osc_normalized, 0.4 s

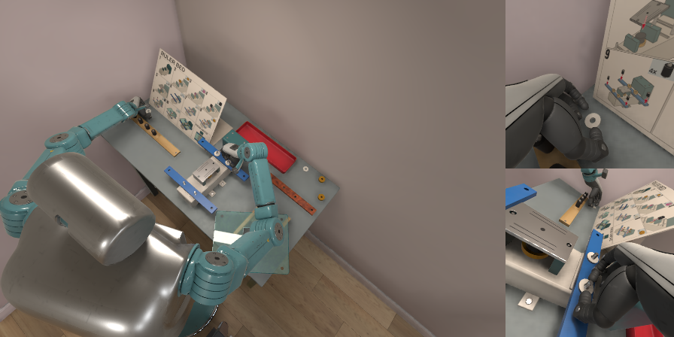R 524 -115 75, -12 7 -99, 56 83 -1, 10, tips 18 29 107, 18 62 108, 6 44 66. L 694 355 0, 30 -30 -91, -70 -72 1, 22, tips 17 -21 107, 17 -72 108, 6 -44 74. Base. Camera 19 -303 1120, 44 7 -90, 30 -95 7

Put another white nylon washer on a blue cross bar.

[0.000, 0.000, 0.000, 0.000, 0.000, 0.000, 0.85, 0.000, 0.000, 0.000, 0.000, 0.000, 0.000, 0.000, 0.000, 0.000, 0.004, -0.009, -0.024, 0.000, 0.000, 0.000, 0.58, 0.000, -0.016, -0.001, 0.005, 0.018, -0.002, 0.000, 0.000, 0.000, 0.000, 0.000, 0.000]
